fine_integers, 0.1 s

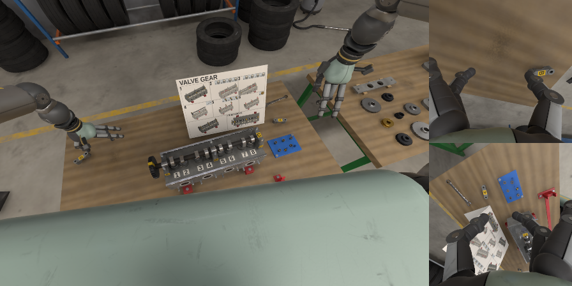R 492 -442 315, -1 0 -100, -99 17 1, 42, tips 0 -31 145, 23 102 129, 0 29 147, -23 102 129. L 511 468 106, -1 -1 -100, -39 92 0, 91, tips 0 55 145, 23 -103 129, 0 -54 147, -23 -103 129. Base. Camera 117 -8 782, 44 -6 -90, -13 -99 0
49161,-44190,31466,20233,-23979,-71,4180,0,-3062,14497,2303,10250,12896,0,2888,14671,-2303,10250,12896,51054,46797,10580,6179,-30739,62,9091,0,5494,14520,2303,-10308,12860,0,-5367,14661,-2303,-10281,12888,0,0,0

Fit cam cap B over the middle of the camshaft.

49159,-44205,31464,20241,-23987,-71,4215,0,-3146,14489,2303,10226,12899,0,2922,14666,-2303,10226,12899,50429,51854,9323,8455,-30274,-46,9147,0,5533,14514,2303,-10357,12895,0,-5436,14652,-2303,-10307,12858,-5,-7,-1
